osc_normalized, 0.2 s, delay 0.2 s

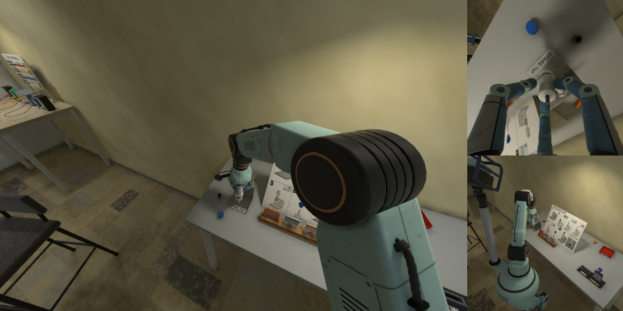R 475 258 113, -1 0 -100, 100 -4 -1, 32, tips 0 -24 147, 21 12 147, -21 11 146. Base. Camera 57 223 666, 76 11 -65, 15 -99 0

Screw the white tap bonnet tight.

[-0.001, 0.000, 0.005, -0.004, -0.003, 0.627, 0.56, 0.000, 0.000, 0.000, 0.000, 0.000, 0.000, 0.000, 0.000, 0.000, 0.000, 0.000, 0.000]
